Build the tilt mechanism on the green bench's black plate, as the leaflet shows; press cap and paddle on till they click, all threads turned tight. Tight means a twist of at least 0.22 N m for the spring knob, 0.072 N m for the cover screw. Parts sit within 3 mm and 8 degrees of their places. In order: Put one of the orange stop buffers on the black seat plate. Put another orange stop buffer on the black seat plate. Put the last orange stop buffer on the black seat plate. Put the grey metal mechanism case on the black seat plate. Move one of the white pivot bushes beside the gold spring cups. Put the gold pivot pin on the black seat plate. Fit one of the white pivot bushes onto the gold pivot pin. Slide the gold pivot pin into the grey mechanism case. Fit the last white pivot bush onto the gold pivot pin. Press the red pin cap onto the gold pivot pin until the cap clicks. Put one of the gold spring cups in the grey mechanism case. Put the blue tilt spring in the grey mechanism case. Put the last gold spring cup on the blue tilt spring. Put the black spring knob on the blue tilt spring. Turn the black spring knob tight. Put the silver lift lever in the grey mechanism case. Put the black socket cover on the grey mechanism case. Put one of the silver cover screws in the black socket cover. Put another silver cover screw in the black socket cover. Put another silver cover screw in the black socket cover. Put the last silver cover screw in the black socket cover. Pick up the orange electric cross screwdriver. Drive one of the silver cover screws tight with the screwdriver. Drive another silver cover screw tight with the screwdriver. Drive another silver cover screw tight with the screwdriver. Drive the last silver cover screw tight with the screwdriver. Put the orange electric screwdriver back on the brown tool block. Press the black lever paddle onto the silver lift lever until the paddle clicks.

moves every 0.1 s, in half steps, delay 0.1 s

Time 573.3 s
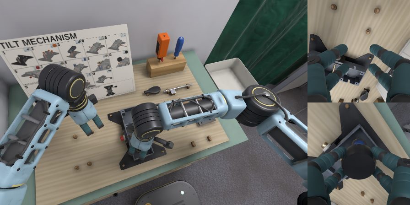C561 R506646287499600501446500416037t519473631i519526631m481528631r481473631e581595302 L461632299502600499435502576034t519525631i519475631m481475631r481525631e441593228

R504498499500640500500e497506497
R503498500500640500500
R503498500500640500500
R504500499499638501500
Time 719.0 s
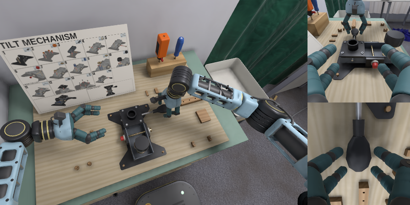C561 R532661332497600503465496593046t518469631i519531631m481531631r481470631e606614305 L467639302590528533535500406070t519543631i519457631m481457631r481542631e441611212

hold
R501476499
R504452499t500494500i500505500m500506500r500494500
R514434497t500488500i500512500m500512500r500488500
R528428497
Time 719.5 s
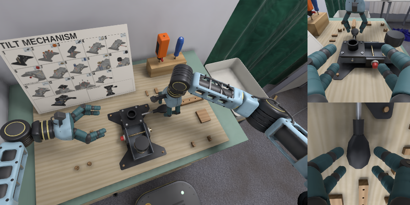C561 R532656332497600503465496593051t518466631i519533631m481533631r481467631e606612306 L467639302590528533535500406070t519543631i519457631m481457631r481542631e441611212

R548424497r500492500e537472514
R564420499e554454520
R564430499e558446518
R554444497e548448514
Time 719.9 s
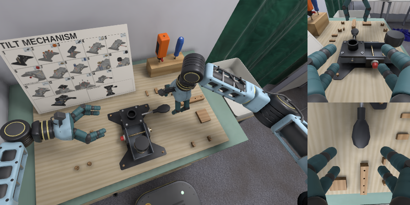C561 R540643331496600504465495593069t518457631i519543631m481542631r481458631e615605309 L467639302590527533535500406070t519543631i519457631m481457631r481542631e441611212

R534466497e530466507
hold
hold
hold
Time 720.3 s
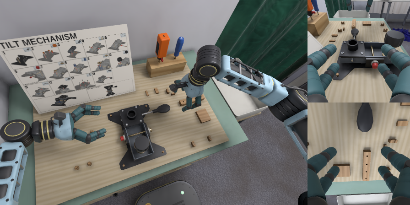C561 R545637331496600504465495593070t518457631i519543631m481543631r481457631e619601309 L467638302590528533535500406070t519543631i519457631m481457631r481542631e441611212

hold
hold
hold
hold
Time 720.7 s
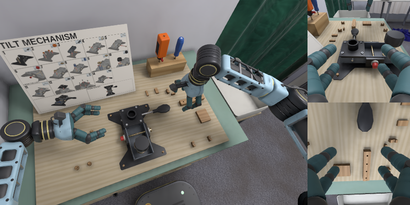C561 R545637331497600503465496593070t518457631i519543631m481543631r481457631e619601310 L467639302590528533535500406070t519543631i519457631m481457631r481542631e441610212

hold
hold
hold
hold
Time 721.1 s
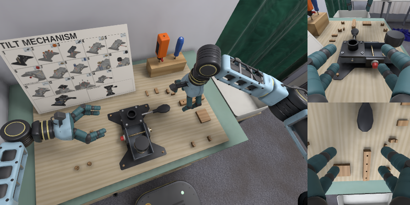C561 R545637331497600503465496593070t518457631i519543631m481543631r481457631e619601309 L467639302590528533535500406070t519543631i519457631m481457631r481542631e441610212

done
